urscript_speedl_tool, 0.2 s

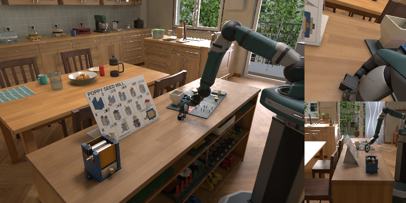R 190 658 1198, -29 93 -24, -34 13 93, 9, tips 15 30 124, 15 63 125, 7 44 68. Base. Camera 1474, 0 42 91, 100 -1 0

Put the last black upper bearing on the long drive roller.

speedl(in_tool([0.003, 0.005, -0.004, 0.22, -0.67, -0.72]), a=5)
rq_move(255)
set_thumb([0.000, 0.000, 0.000])
set_index([0.003, 0.006, 0.003])
set_middle([0.000, 0.000, -0.014])
set_base([0.000, 0.000, 0.00])
